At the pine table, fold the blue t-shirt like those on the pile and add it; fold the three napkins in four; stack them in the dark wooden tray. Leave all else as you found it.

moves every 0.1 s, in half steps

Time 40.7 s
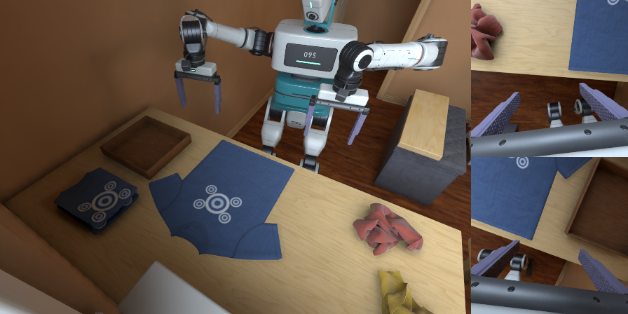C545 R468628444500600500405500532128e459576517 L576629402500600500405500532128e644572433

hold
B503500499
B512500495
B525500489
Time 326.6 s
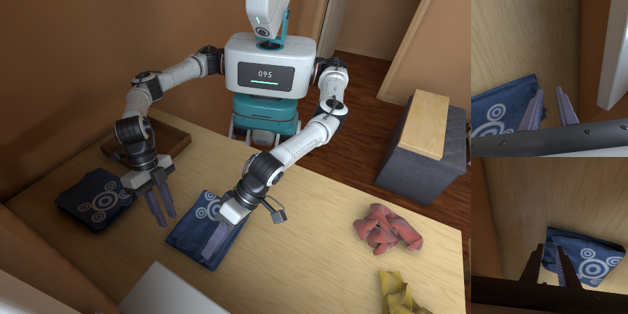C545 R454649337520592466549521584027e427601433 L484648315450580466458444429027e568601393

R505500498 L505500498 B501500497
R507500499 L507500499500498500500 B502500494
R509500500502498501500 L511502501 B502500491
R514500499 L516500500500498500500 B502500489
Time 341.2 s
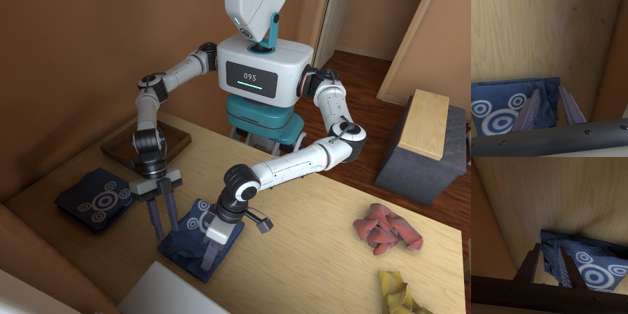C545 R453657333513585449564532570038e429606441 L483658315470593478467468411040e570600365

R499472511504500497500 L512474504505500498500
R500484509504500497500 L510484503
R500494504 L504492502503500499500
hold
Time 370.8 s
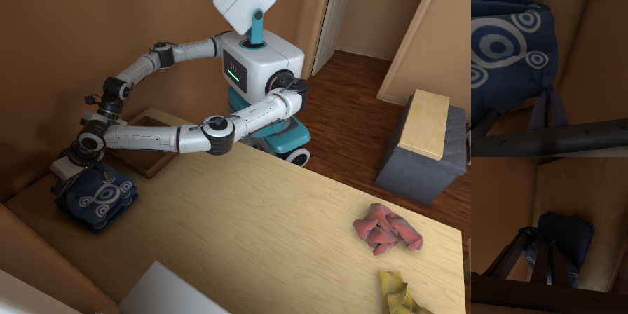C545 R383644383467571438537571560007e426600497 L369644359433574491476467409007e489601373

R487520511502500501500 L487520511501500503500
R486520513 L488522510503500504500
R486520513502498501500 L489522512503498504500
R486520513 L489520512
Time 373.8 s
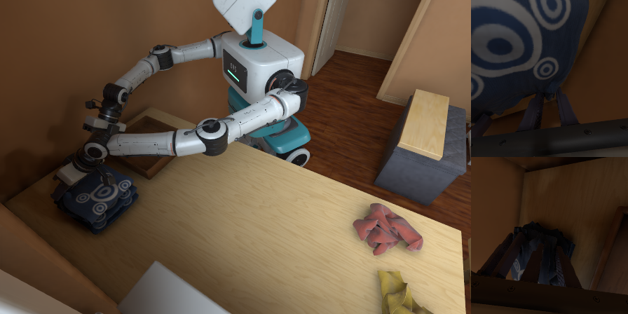C545 R377655392467573440535568564026e423605504 L361653364429569490481467407026e484607378

R511502517504500497500 L491502484494494503500
R511502517504500497500 L490502481494494503500
R512502520505500498500 L488500480494494503500
R512498520505500498500 L488498480494494503500
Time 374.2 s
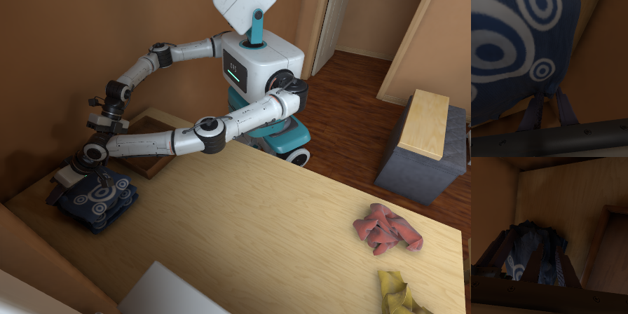C545 R380655396468576443536565567026e421604507 L359654360427567484486463408026e483607381

R513488518504500497500 L493490483
R516480517505500496503 L499480486497498501503
R517468516506500497500 L506468492500500500500
R519460515507500495504 L517458498503502499504
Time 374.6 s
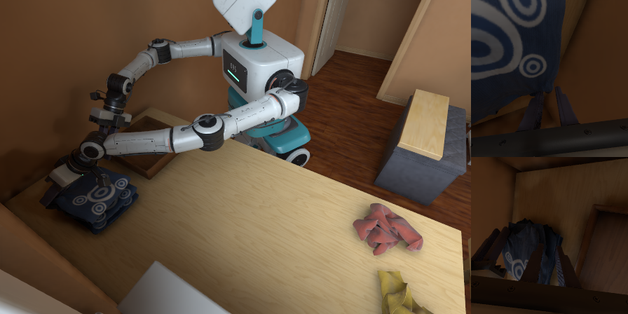C545 R383650401470578446537562569026e421600510 L359649357427566481488461409026e482605381

R526452514511500492500 L530448500505504498500
R530448516514500491500 L539442503506506497500
R527452512515500492500 L540450506506506497500
R522466510513500493500 L534464504506506497500
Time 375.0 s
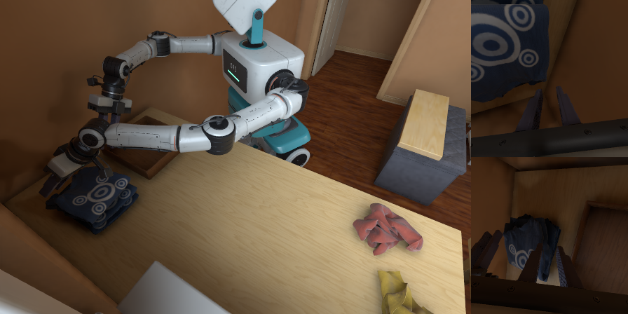C545 R389640404474585453541553574030e422592508 L367638357428568486484465408030e490600371

R512484504 L517482502
R502496501503500499500 L504496502501502498500
L499502502
R500500500
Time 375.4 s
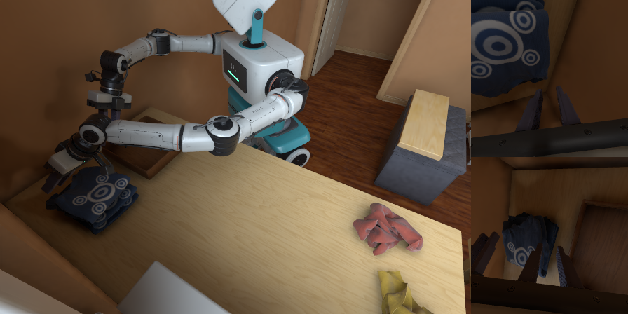C545 R390637404476587456541550576030e423591506 L369636358428569489482466408030e492599370

L501500498
hold
hold
L501500498
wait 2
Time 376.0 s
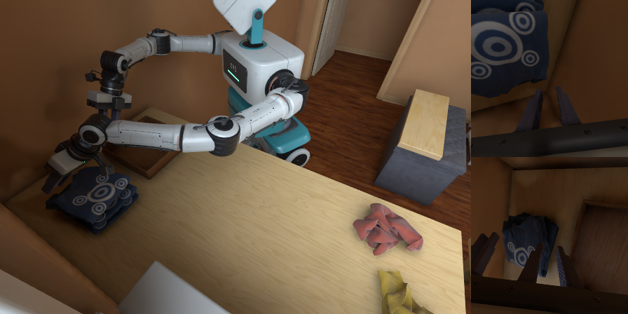C545 R390637405476587456541550576030e423591506 L369636357428569489482466408030e492599370

hold
R498502499 L504500500497504496500
R497502496498500499503 L512498502492508494500
R496504495497500501500 L522492505488516489500
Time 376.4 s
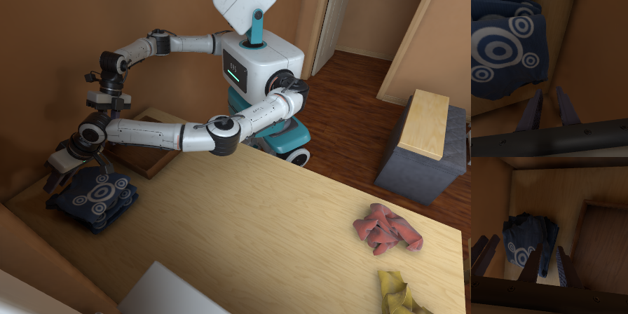C545 R390638404476586456542551576030e423591506 L371635358430571489477463410030e492598369

R494504494496500503505 L529490504483520484500
R494506494 L530488507480522482500
R492506494497500501500 L532490508480524482500
R492506494 L533490506480524482500
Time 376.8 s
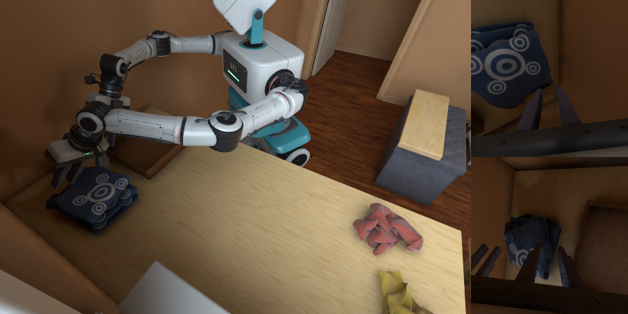C545 R388639403475585454541553575035e423592506 L378633359438578490456455422030e493594369

R494506494496500503503 L533492506480522482500
R495506493 L533490506480522482500
R494506494497500501500 L533492506481522481500
R494506494497500501500 L533492506483522482500
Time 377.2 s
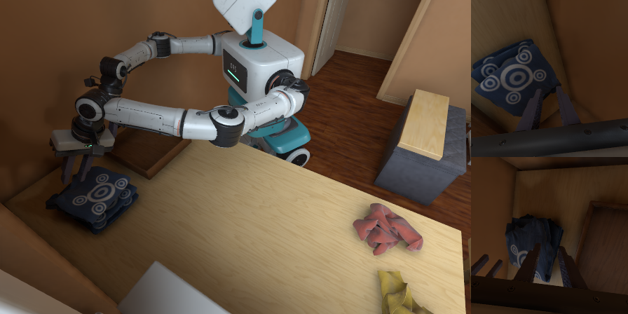C545 R387640401474584452540555573038e423593506 L385631360448584487438452438030e494590369

R491504495496500503504 L533492506482524483500
R494504494 L534492504480524482500
R496506495497500501500 L534492504480522482500
R494506494496500503500 L533492506480522482500
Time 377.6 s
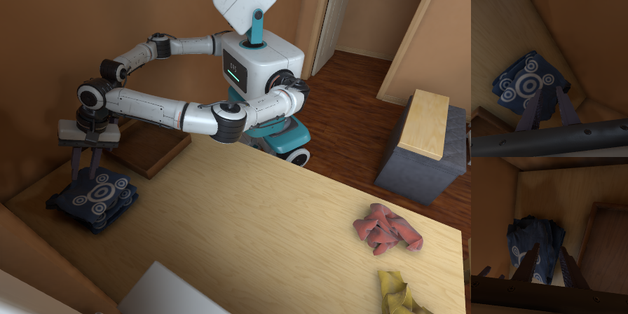C545 R385641400473582450540557572042e422594506 L393629362457588482422453458030e495587368

R494506494496500503504 L533492506480522482500
R494506494 L534494504481522481500
R494506494497500501500 L532494504481522481500
R497506494496500503500 L531494505480522482500
